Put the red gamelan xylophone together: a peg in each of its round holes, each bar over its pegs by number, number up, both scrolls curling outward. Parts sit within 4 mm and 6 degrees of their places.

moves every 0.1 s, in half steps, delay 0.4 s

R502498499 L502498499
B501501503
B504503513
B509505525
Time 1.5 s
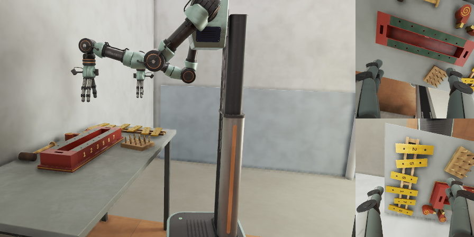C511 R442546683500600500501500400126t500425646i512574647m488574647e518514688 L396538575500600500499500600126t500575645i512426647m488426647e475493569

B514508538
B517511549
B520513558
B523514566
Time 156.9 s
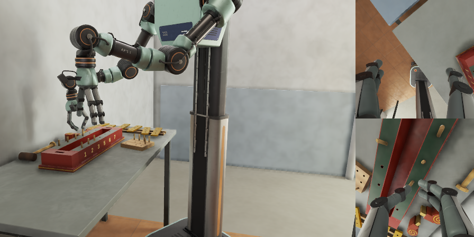C511 R372581599517599502405517475013t500485645i512515647m488515646e431505634 L430538460500600500436500577126t500575645i512426647m488426647e494493504

Rt500499501
hold
hold
Rt500498501
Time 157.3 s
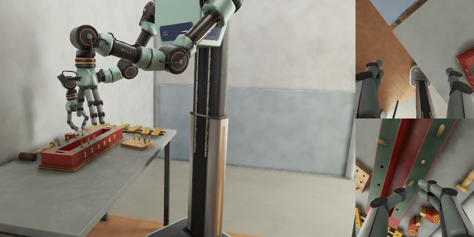C511 R372581598517599502405517475013t500485645i512515647m488515646e431505634 L430538459500600500436500577126t500575645i512426647m488426647e494493504

R503510505t500497502
R503514505
R505516506
hold
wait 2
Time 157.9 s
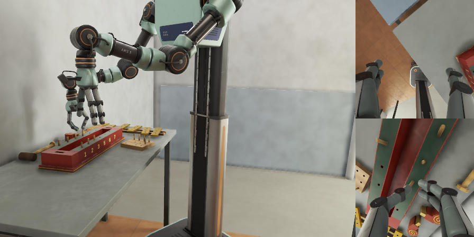C511 R372581599517599502405517475013t500485645i512515647m488515646e431505634 L430538459500600500436500577126t500575645i512426647m488426647e494493504

Rt500496502
Rt500496503
R505516504
R505520504
hold
R505520506
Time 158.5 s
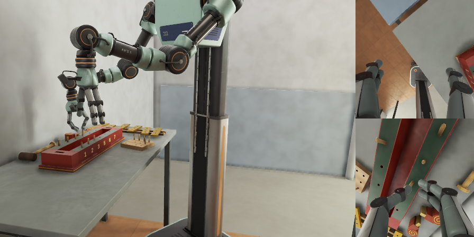C511 R372582599517599502405517475013t500485645i512515647m488515646e431505634 L430538459500600500436500577126t500575645i512426647m488426647e494493504

Rt500495503
hold
hold
R507522506
R508526507t500495502
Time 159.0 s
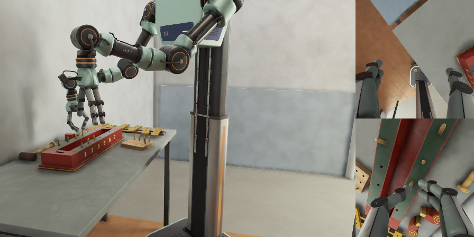C511 R372582599517599502405517475013t500485645i512515647m488515646e431505633 L430538459500600500436500577126t500575645i512426647m488426647e494493504

hold
hold
Rt500494503
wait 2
R507522506t500493504
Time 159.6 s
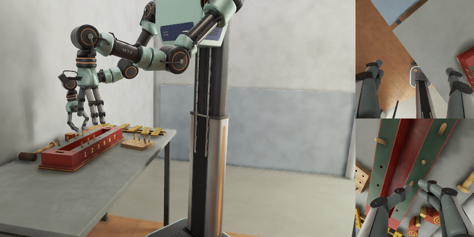C511 R373582599517599502405517475013t500485644i512515647m488515646e431505633 L430538459500600500436500577126t500575645i512426647m488426647e494493504

R507524506
hold
hold
hold
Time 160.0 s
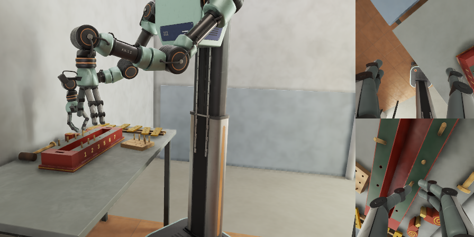C511 R372583599517599502405517475013t500485645i512515647m488515646e431505633 L430538459500600500436500577126t500575645i512426647m488426647e494493504

R508526507t500493504
R508528507
hold
hold
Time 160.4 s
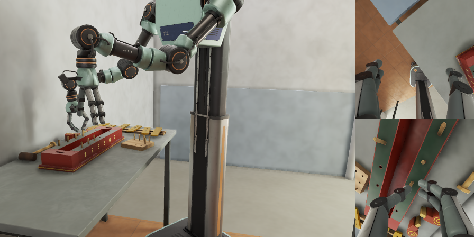C511 R372583599517599502405517475013t500484645i512515647m488515646e431505633 L430538459500600500436500577126t500575645i512426647m488426647e494493504

hold
hold
R508528507
R508530507
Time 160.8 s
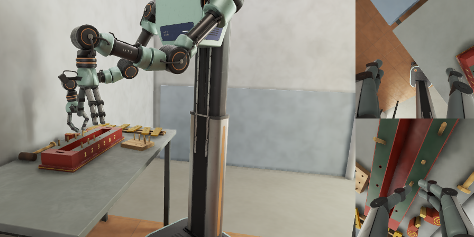C511 R372583599517599502405517475013t500485645i512515647m488515646e431505632 L430538459500600500436500577126t500575645i512426647m488426647e494493504

hold
hold
hold
R508532507t500493503
R510534507
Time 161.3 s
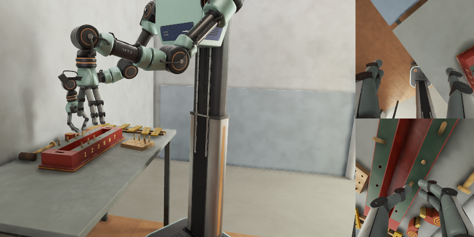C511 R372583599517599502405517475013t500485645i512515647m488515646e431505632 L430538459500600500436500577126t500575645i512426647m488426647e494493504

R510534507
hold
hold
hold
R508532507t500493505
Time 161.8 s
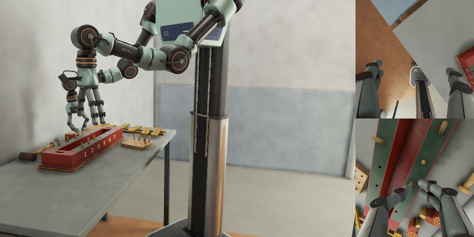C511 R373584599517599502405517475013t500485644i512515647m488515646e431505632 L430538459500600500436500577126t500575645i512426647m488426647e494493504

R510534507
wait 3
R508534507t500491505
R508536507
hold
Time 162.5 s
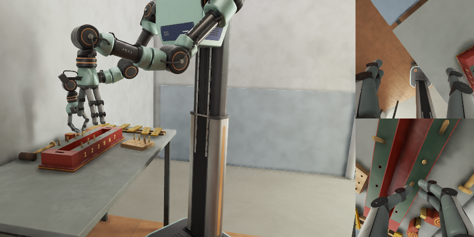C511 R373584599517599502405517475011t500486645i512515647m488515646e431505632 L430538459500600500436500577126t500575645i512426647m488426647e494493504

Rt500491505
hold
Rt500490505
R508534507
R507522504
R504508501
R504496499
R506486500t500492503
R510470503t500495501
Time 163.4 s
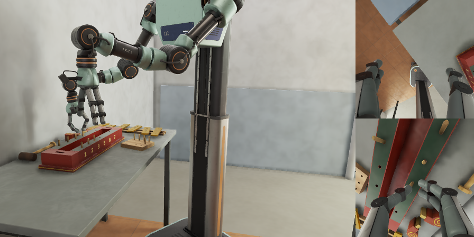C511 R373584599517599502405517475012t500485645i512515647m488515646e431505632 L430538459500600500436500577126t500575645i512426647m488426647e494493504

R515458505499500504500t500503498
R546466507498498506500t500506497
R580480513498498508500t500506497
R601490518496498507500
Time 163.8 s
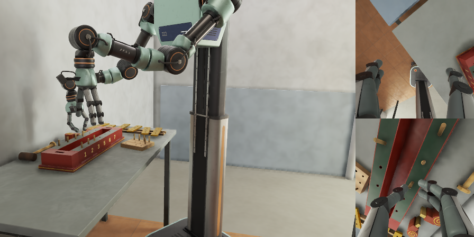C511 R373581599517599502405517475021t500477649i512515647m488515646e432505635 L429538459500600500436500577126t500575645i512426647m488426647e494493504

R611496519496496507500
R611500519496496507500
R613500519496498507500
R613500519496498507500
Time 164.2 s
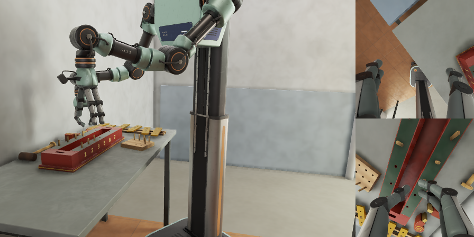C511 R387576601512599501404512473015t500483646i512515647m488515646e443506649 L429538459500600500436500577126t500575645i512426647m488426647e494493504

R611500519496498507500
R611500519496498507500
R613500519496496507500
R613502519496496507500
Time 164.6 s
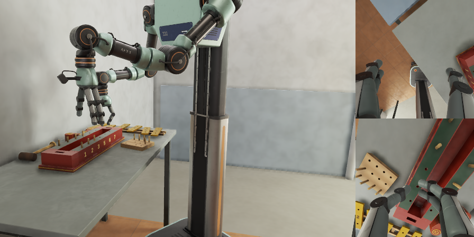C511 R410576605506600498404505471014t500483646i512515647m488515646e461503663 L429538459500600500436500577126t500575645i512426647m488426647e494493504

R611504519495498509500
R603512518495498509500
R595522518498496508500
R576540512498498506500
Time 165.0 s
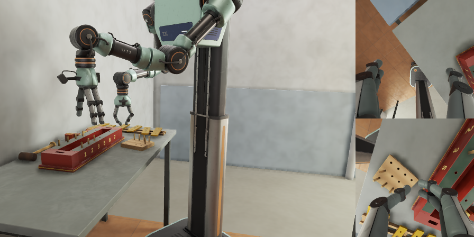C511 R434576609500600495405499469014t500483646i512515647m488515646e484496670 L429538459500600500436500577126t500575645i512426647m488426647e494493504

R554552508
R530552505
R510542503
R499526502
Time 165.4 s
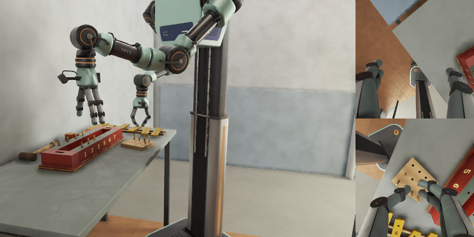C511 R453581612494600492406492467014t500483646i512515647m488515646e509488666 L430538459500600500436500577126t500575645i512426647m488426647e494493504

hold
hold
hold
R502500501
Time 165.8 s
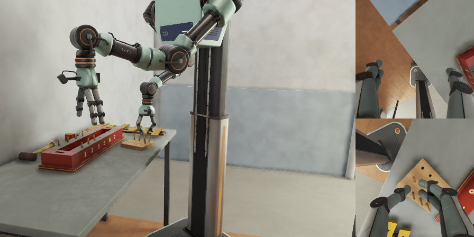C511 R457590612494600492406492467014t500483646i512515647m488515646e511490661 L429538459500600500436500577126t500575645i512426647m488426647e494493504

R502500501
hold
hold
R502508499
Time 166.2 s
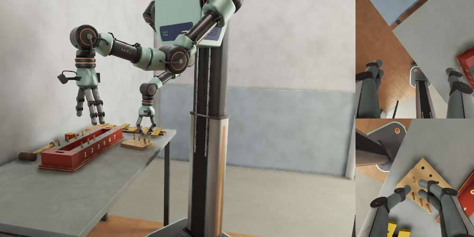C511 R457590612494600492406492467014t500483646i512515647m488515646e511490662 L430538459500600500436500577126t500575645i512426647m488426647e494493504

R501518498
R501522498
R502524501
R502522501
R500518500
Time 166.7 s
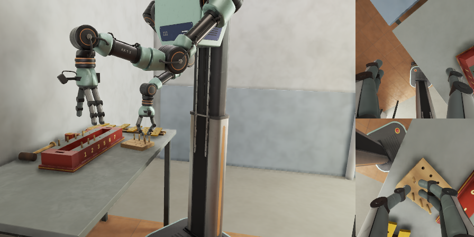C511 R457592612494600492406492467014t500483646i512515647m488515646e511491661 L429538459500600500436500577126t500575645i512426647m488426647e494493504

R502510501
hold
hold
hold
